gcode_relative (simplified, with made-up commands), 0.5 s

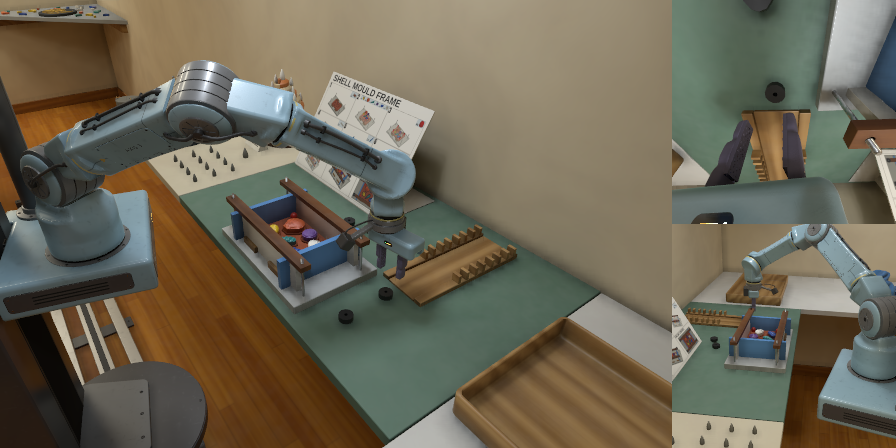R 613 -298 83, 0 0 -100, -41 91 0, 37. Base. Camera 265 -961 657, 29 78 -55, 94 -35 0

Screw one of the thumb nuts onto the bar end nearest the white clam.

G91 G1 X-3.5 Y2.3 Z-16.1 A0.0 B0.0 C0.0 S37.5
